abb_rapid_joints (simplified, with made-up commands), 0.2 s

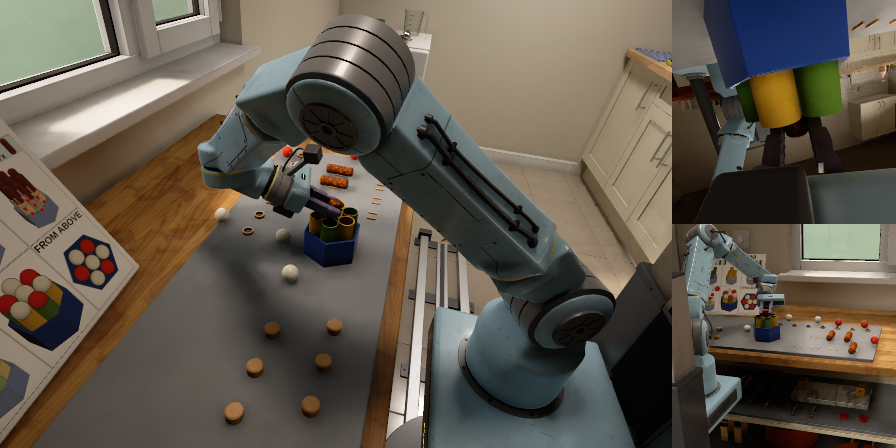R joints -22 46 -43 102 -48 118 -78, 404 -108 112, -87 -24 -42, 26 -97 1, 22. Torso joints 429. Base. Camera 291 450 495, 15 -80 -59, -97 -24 8
MoveAbsJ [-21.8,45.5,-43.2,102.4,-48.3,118.0,-78.0], v10, fine, tool0;
g_MoveTo 22.2;
Set_torso [429.1];
Set_base [0.0,0.0,0.0];

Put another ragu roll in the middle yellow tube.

g_MoveTo 21.9;
Set_base [0.0,-0.2,0.0];
